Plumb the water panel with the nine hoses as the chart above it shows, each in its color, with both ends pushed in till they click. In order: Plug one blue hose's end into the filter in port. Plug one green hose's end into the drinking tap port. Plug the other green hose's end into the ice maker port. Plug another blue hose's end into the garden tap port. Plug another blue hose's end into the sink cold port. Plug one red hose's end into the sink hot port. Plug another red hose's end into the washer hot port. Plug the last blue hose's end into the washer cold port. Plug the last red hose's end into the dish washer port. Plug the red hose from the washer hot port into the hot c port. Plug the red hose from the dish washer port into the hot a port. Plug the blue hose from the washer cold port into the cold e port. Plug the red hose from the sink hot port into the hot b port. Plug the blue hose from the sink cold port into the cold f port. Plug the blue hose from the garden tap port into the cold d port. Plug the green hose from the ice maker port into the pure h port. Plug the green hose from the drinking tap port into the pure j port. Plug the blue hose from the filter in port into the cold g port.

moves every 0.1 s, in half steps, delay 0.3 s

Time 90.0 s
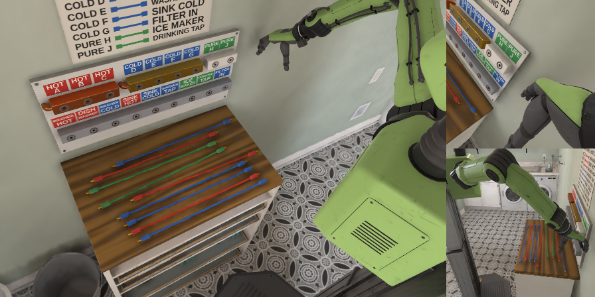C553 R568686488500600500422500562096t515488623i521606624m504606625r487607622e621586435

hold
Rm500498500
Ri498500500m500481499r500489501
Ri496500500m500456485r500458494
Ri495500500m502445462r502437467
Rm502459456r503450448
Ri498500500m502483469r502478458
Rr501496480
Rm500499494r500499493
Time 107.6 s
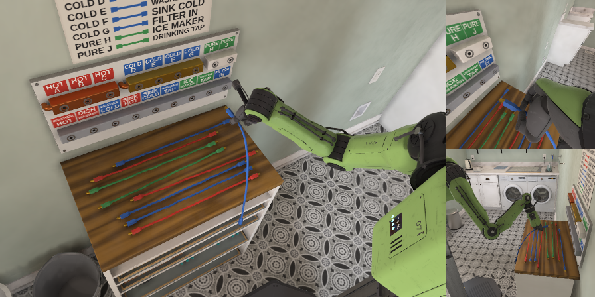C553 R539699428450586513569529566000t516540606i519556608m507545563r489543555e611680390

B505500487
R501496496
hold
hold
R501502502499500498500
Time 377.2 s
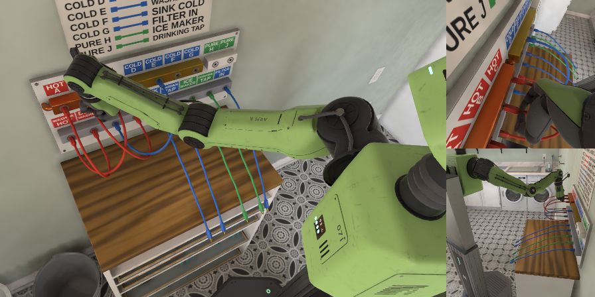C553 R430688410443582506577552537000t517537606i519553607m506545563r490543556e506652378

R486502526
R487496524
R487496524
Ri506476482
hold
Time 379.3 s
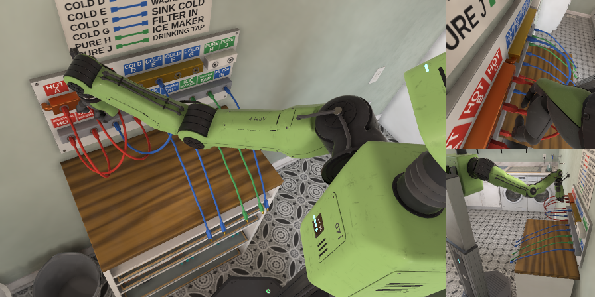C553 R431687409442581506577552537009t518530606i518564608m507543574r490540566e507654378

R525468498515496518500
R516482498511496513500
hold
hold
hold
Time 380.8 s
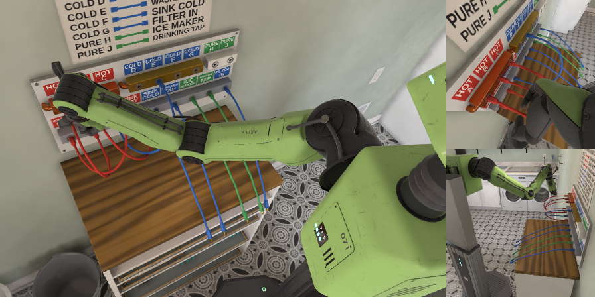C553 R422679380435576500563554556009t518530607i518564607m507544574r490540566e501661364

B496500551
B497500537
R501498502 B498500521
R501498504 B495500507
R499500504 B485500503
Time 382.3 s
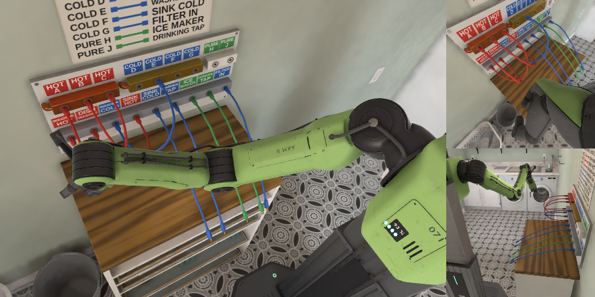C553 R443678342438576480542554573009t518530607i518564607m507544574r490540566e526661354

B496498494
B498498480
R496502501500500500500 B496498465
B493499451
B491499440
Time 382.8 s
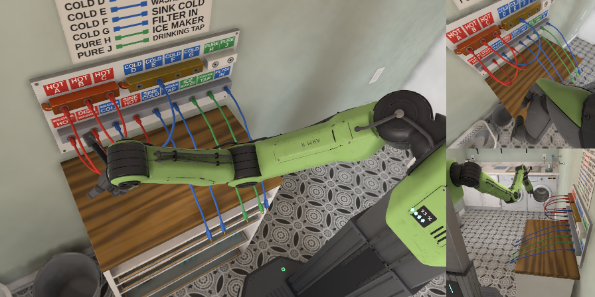C553 R452678344438576479541554573009t518530607i518564607m507544574r490540566e533661358

R504498505 B490499432
R500500500500500500500 B489499426
B489499424
B489499425
B490499429
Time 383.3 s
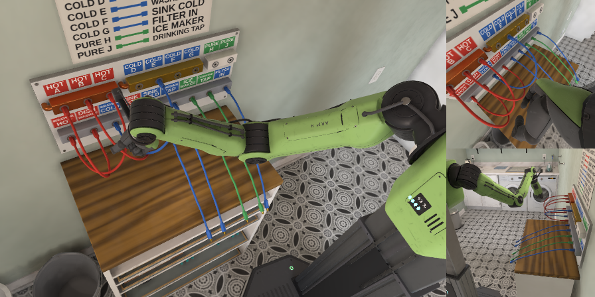C553 R463678383435576492555554564009t518530607i518564607m507544574r490540566e546661382

B490499436
B492499447
B494499460
B496499476
R497502497
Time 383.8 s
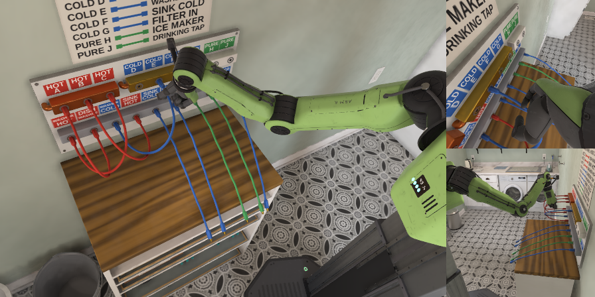C553 R487678426435576508569554548009t518530607i518564607m507544574r490540566e567661404

R496500495
R499500496
hold
hold
hold
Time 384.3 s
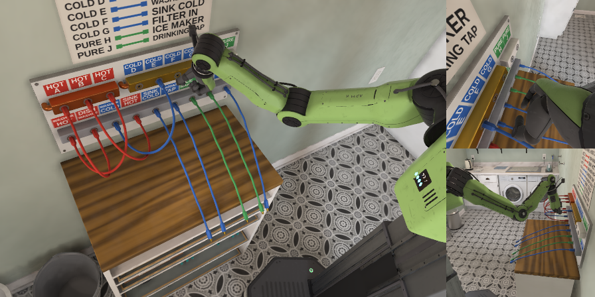C553 R494678435436576512572554544009t518530607i518564607m507544574r490540566e571661407

hold
hold
R501504472506476504500t500498500i500502500 B500500500
R503510448513452508500
R504528441515440501500
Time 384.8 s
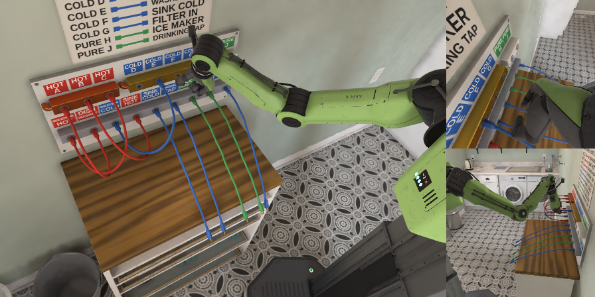C553 R494679435436576512572554544009t518530607i518564607m507544574r490540566e571661407

R504544446514436491500
R503556448514434486500
R504560452514434484500
R508560450515434484500
R511556449516434486500
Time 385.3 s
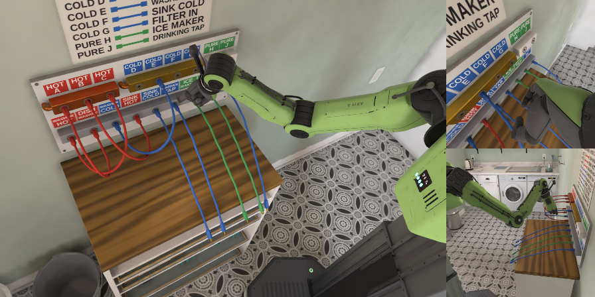C553 R495686422437577489543547577012t518528606i518566608m507544574r490540566e580672404

R515558448516434486500
R515558448517436488500
R515558448517434489500
R517556447518434491500
R521554446518434491500
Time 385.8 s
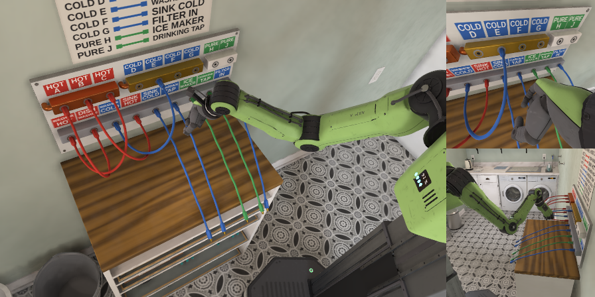C553 R499702408462587469495531595012t518528607i518566608m507544574r490540566e589680398

R523554445519434493500
R525556444519434495500
R526556444519436495500
R528556441520434497500
R530556440522434501500
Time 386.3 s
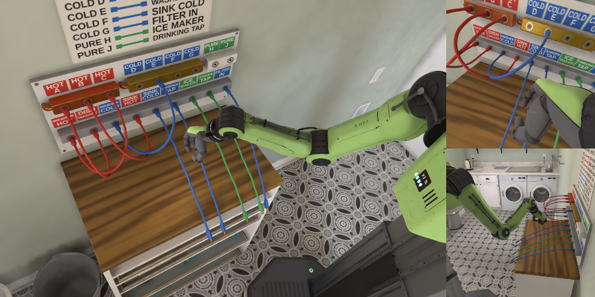C553 R505717394489595470442518579012t518528607i518566608m507544574r490540566e598686391

R531554438522436503500
R532552435522436503500
R534552435522438503500
R533552433521440505500
R535552432522442509500
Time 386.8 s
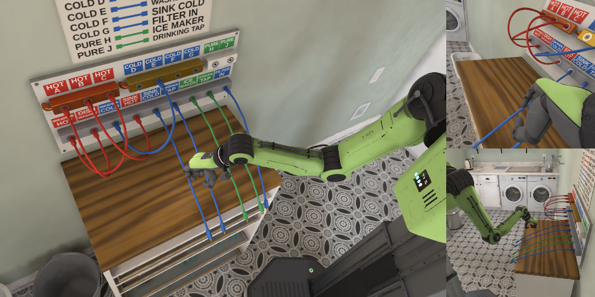C553 R513732380503599487406507534012t518528607i518566608m507544574r490540566e609692381

R536550430523442511500
R533550433524444513500
R528552441527448516500
R515556465529456521500
R504556488528466524500
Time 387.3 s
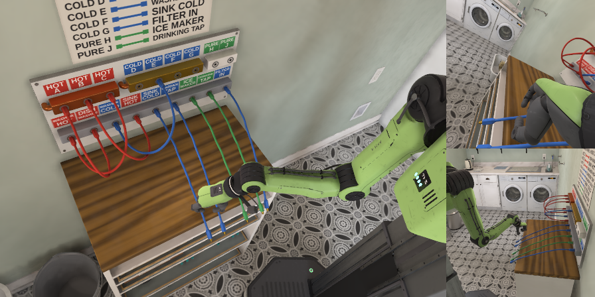C553 R522746363497600510402499481012t518528607i518566608m507544574r490540566e620694368

R499536498519480517500
hold
R497500499
hold
R498504501498502501500
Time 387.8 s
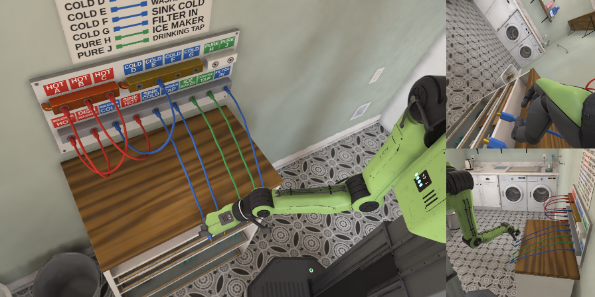C553 R524757358476593527413492451012t518528607i518566608m507544574r490540566e625694364

R493520511496508508500
R487536524492512513500
R484538525495510510500
R484530521
R490520512501502502500
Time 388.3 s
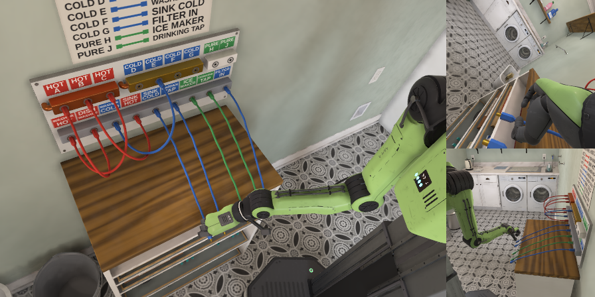C553 R523760359474593526412488454012t518528607i518566608m507544574r490540566e624694366

R494512506
hold
hold
Rt500504500i500496500
Rt500505500i500495500
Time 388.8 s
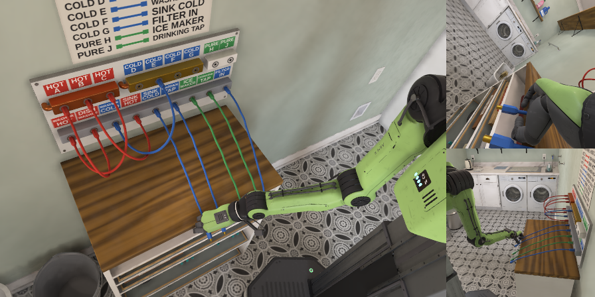C553 R519766363471592526411484458012t518528607i518566608m507543573r490540566e620694368

hold
Ri501495500
Rt500501500i501495500
Rt500502500i501495500
Rt500503500i500495500
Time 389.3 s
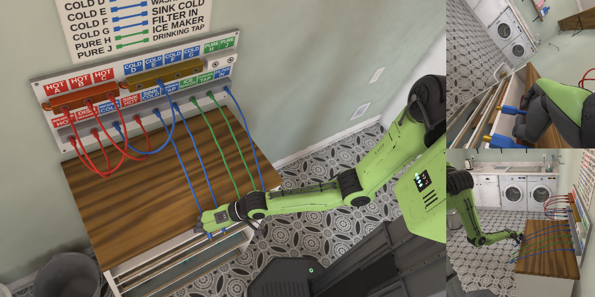C553 R520766363471592526411484458005t518533607i518562608m507544573r490540566e620694368

Rt500503500i500495500
Rt500503500i500495500
Rt500504499i501495499
Rt500504499i500499499
R500502500t500504497i501494497
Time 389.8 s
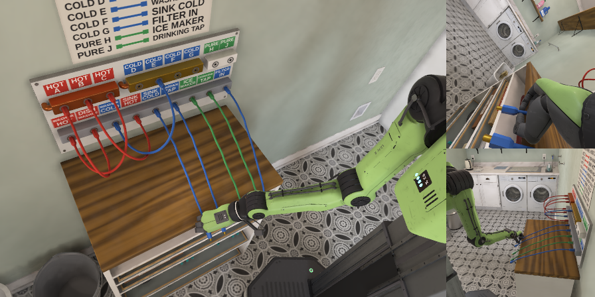C553 R520766363471592526411484458000t517535607i519555608m507544574r490540566e620694368

Rt502515491i503485490m500500498r500501498
Rt503523484i505478483m500500497r500500497
Rt504525482i506477481m500500497r500500497
R500494500497502497500m500500497r500500497
R500484500496504495500m500500497r500500497
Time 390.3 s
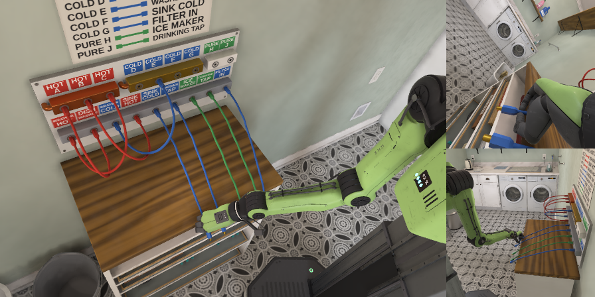C553 R520766363471592526411484458000t518536607i519554608m507544573r490541564e620694368

R498472501494506494500m500500497
R498466501493508492500m500500497r500501497
R498460501490510491500m500500497
R498460501490510491500m500500497r500501497
R498472501m500500497
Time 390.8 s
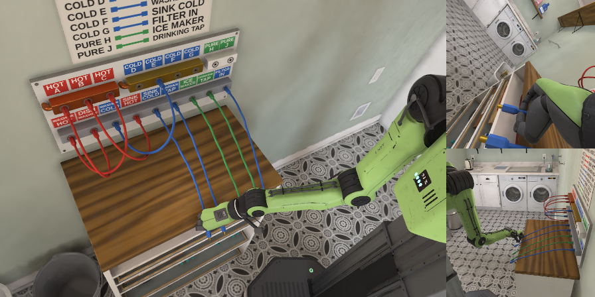C553 R520762364476594524409486461000t518537606i519553607m507544568r490541560e621694368

R500490500499502496500r500501498
Rm500501498
R500500500500500500500r500501499
hold
R500500500
